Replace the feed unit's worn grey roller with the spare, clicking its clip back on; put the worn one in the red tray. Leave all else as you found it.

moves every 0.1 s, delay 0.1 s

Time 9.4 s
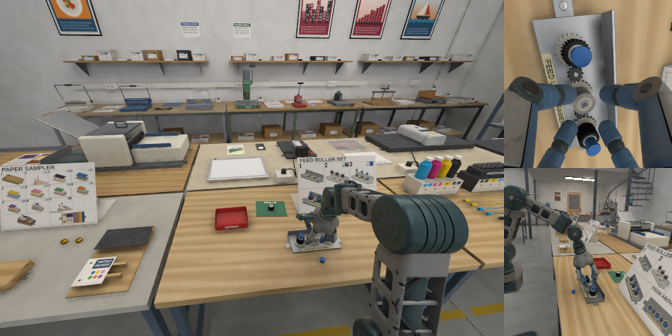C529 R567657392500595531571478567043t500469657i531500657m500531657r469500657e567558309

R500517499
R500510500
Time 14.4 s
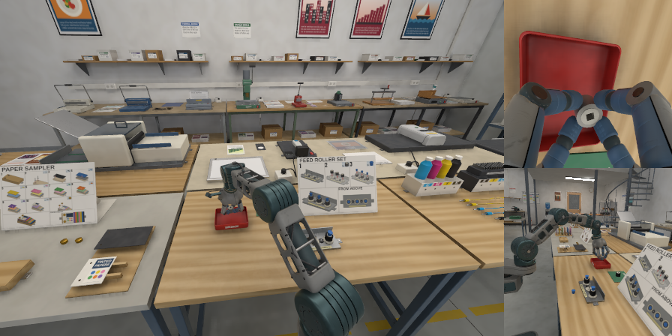C529 R473656431492595529550478584026t500478657i522500657m500523657r478500657e514579351

R499521500
R500519500500498500500
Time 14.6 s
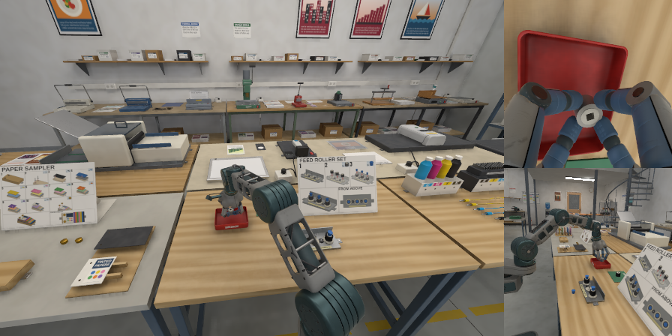C529 R473661431491595529548479585026t500478657i522500657m500523657r478500657e514580351

R500515500
R501510500
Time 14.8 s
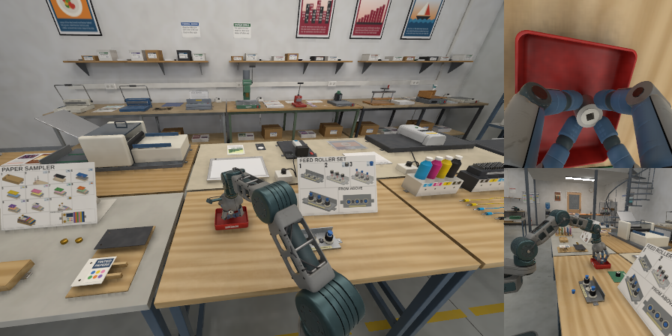C529 R473665431491595529547479585026t500478657i522500657m500523657r478500657e514582352

R500505499i487499494m499486494r515499493
Ri487499494m499486494r515499493
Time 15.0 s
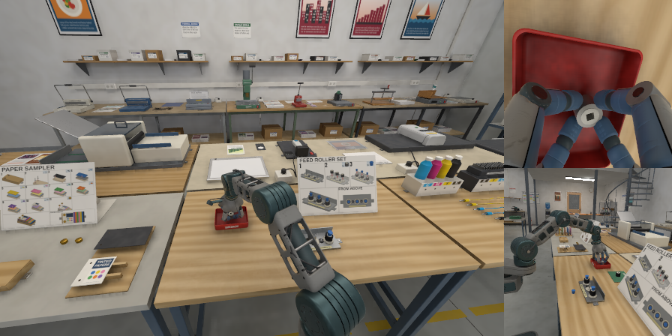C529 R473666431491595529547479585026t500478657i522500657m500523657r478500657e514582353

R500500500i487499494m499486494r515499493
Ri487499494m499486494r515499493
Ri487499494m499486494r515499493
Ri487499494m499486494r515499493
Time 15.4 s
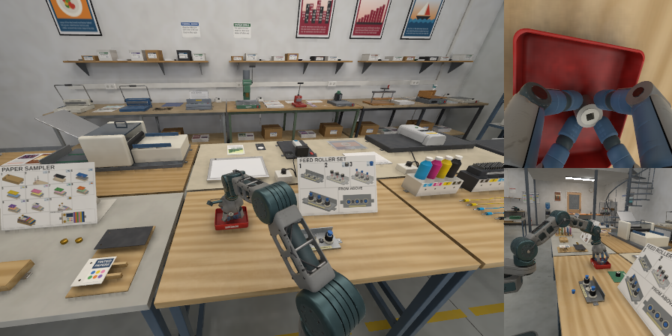C529 R473667431491595529547479585026t500478657i523500657m500523657r478500657e514583353

Rt500505498i493500497m499493497r508500497
Rt500500499i501500500m500501500r501500500
Rt500498500i502500500m500502500r498500500
Rt500496500i504500500m500504500r496500500
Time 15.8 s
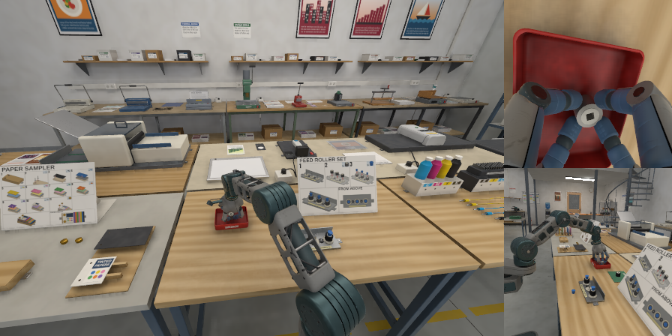C529 R473667431491595529547479585027t500478657i523500657m500524657r477500657e514583353

hold
hold
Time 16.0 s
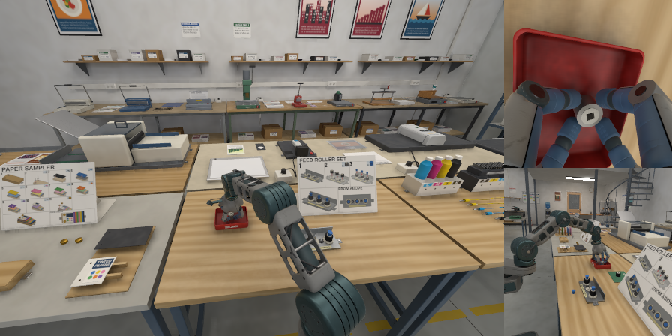C529 R473667431491595529547479585032t500475657i526500657m500526657r475500657e514583353

Rt500498500r498500500
Rt500498500
R500493500i501500500
